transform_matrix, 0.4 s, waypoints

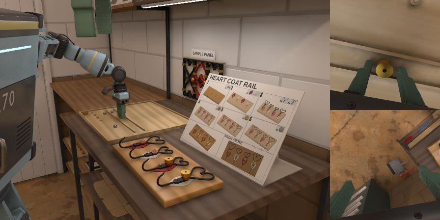R 380 -336 458, 0 0 -100, 0 100 0, 110. L 274 661 27, 0 0 -100, -46 89 0, 42. Base. Camera 454 -714 457, 3 96 -29, 100 -4 -2
right matrix: -1.000 -0.001 0.003 0.380 -0.001 1.000 0.003 -0.336 -0.003 0.003 -1.000 0.458; gripper: 0.110
left matrix: -0.887 -0.462 0.003 0.274 -0.462 0.887 -0.003 0.661 -0.001 -0.004 -1.000 0.027; gripper: 0.042
base: 0.000 0.000 0.000

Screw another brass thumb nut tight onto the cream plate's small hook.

left matrix: -0.887 -0.462 -0.006 0.274 -0.462 0.887 -0.001 0.661 0.005 0.002 -1.000 0.027; gripper: 0.016
